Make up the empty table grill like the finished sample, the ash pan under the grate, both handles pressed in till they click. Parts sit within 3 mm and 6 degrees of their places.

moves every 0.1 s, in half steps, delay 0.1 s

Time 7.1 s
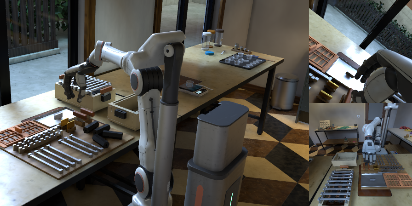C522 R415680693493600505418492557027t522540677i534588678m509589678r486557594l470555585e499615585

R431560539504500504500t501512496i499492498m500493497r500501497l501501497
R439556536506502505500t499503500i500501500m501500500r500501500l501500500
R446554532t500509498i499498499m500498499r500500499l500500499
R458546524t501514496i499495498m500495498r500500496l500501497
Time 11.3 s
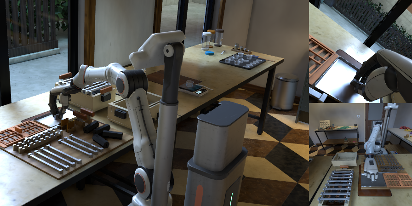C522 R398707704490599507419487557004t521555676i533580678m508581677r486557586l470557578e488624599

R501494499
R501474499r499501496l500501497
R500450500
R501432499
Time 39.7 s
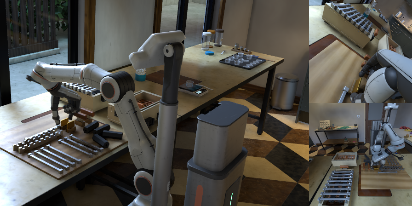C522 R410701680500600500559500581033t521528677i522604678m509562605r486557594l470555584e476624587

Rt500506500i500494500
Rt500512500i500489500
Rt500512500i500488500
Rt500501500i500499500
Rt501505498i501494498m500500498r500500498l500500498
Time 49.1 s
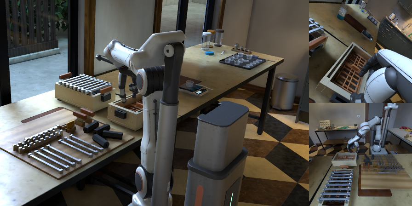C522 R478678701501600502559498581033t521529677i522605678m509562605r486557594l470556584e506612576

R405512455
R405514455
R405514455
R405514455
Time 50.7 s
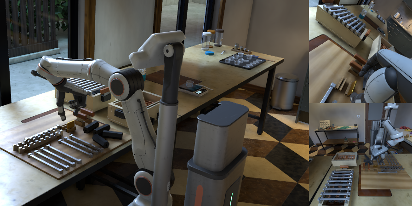C522 R417692673500600500558500581033t521529677i522605678m509562605r486557594l470556584e484618581

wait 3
R503498500
hold
R503498500
hold
hold
R503516500
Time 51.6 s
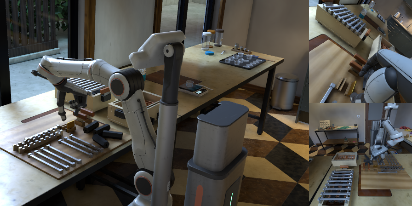C522 R418692674500600500558500581033t521529677i522605678m509562605r486557594l470556584e484618581

R503534500
R501542499
R501532499
R503516497
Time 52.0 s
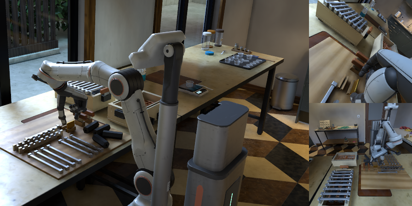C522 R418700674500600500558500581033t521529677i522605678m509562605r486557594l470556584e483619582

R503504500
hold
hold
Rt500503500i500499500
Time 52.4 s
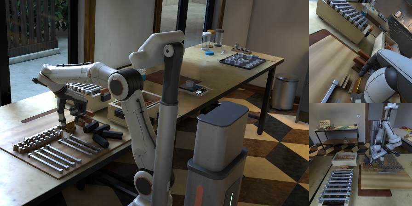C522 R418701674500600500558500581033t521529677i522605678m509562605r486557594l470556584e483619582

Rt500508500i500493500
Rt500512500i500490500
Rt500511500i500490500
Rt500499500i500501500
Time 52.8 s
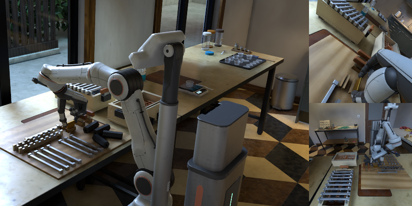C522 R418701674500600500558500581023t521536677i522600678m509562605r486557594l470556584e483619582

R501498499t500504499i500495499m500500499r500501498l500500499
Rt501510497i501489497m500499495r500500496l501500496
Rt501514497i501486497r500500496
Rt501513497m500500495r500500496l501501496
Rt501515497i502485497m500500495r500500496l501501496
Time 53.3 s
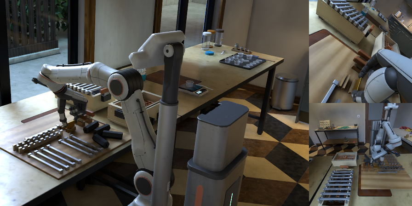C522 R418701674500600500558500581022t521536677i522599678m509561601r486557590l470556581e483619582

Rr500500496
Rm500500496r500501496l500501497
Rm500500496r500501496l500501497
R503494500
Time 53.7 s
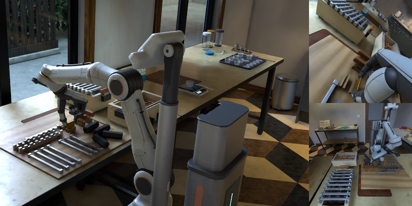C522 R418701674500600500558500581022t521536677i522598678m509561595r486557585l470557576e483619582

R503474500m500501496r500501496l500501497
R503452500
R511436502
R526434505m500502498r499502499l500501499
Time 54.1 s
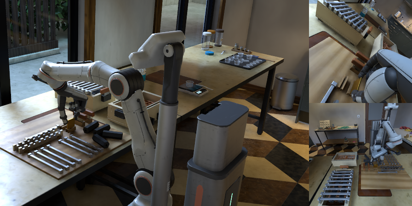C522 R418694674500600500558500581022t521536677i522598678m509562591r486558581l469558573e485618581

R549436512
R571442520
R591450525r499502499
R597460525
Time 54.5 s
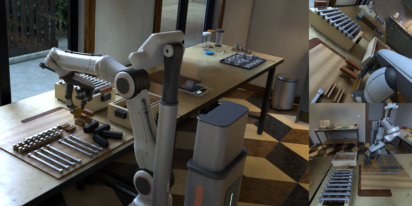C522 R430681677500600500558500581023t521536677i522598678m509564589r486560580l469559572e494614577

R599468526
R599474526
R600478527
R603480527
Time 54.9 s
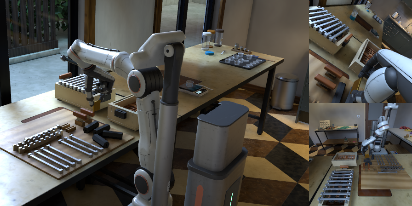C522 R452675683499600500558501581023t521536677i522598678m509564589r485561580l469559572e503612572

R601484526
R603488527
R602490529
R602492529
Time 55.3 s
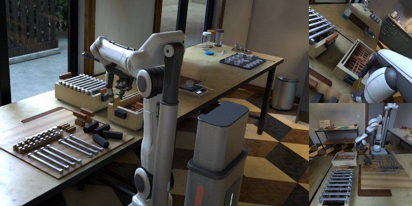C522 R474672689499600500558501581023t521536677i522598678m509564589r485561580l469559572e509611568

R603496527
R601500526
R594504525
R586510522
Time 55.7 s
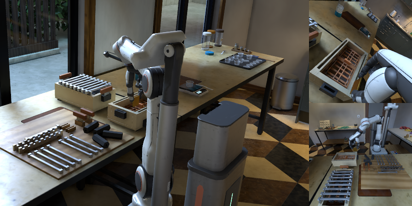C522 R497672695499600500558501582023t521537677i522598678m509564589r485561580l469559572e512610566

R567520519
R546530512
R520546505
R504560501
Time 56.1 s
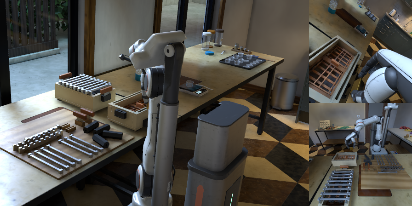C522 R510677698500600500558500581023t521537677i522598678m509564589r485561580l469559572e513610567

R499558499
R499546499
R499524499
hold
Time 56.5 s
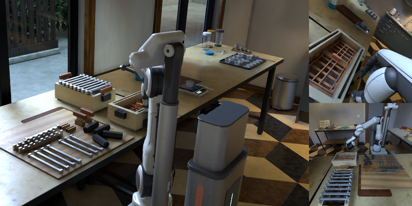C522 R510689698500600500558500581023t521537677i522598678m509564589r485561580l469559572e512610568

hold
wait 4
R499498499
hold
hold
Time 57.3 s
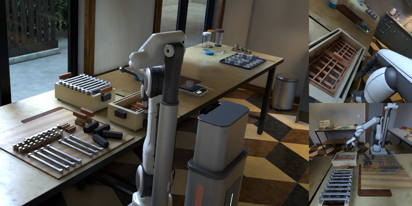C522 R510689698500600500558500581023t521537677i522598678m509564589r485561580l469559572e512610568

hold
R501500499499500499500
R500500500498500496500
R499502501500500494500
R499506499
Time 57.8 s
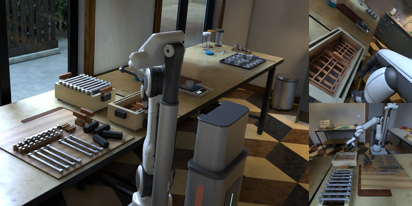C522 R510689698502600500558499581023t521537677i522598678m509564589r485561580l469559572e512610568

R500510497
R501510499
R500510500
R500510500
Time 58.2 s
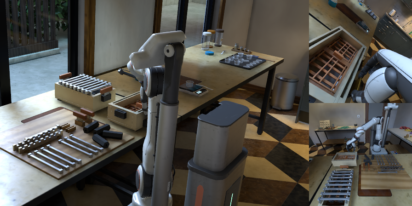C522 R510692698503600500558498581023t521537677i522598678m509564589r485561580l469559572e512611569

R499510499
R500510497
R501508499
R501508499
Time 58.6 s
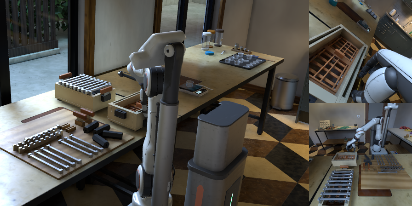C522 R510694698503600500558499581023t521537677i522598678m509564589r485561580l469559572e512611569

R500510500
R499510499
R499508499
R500508497
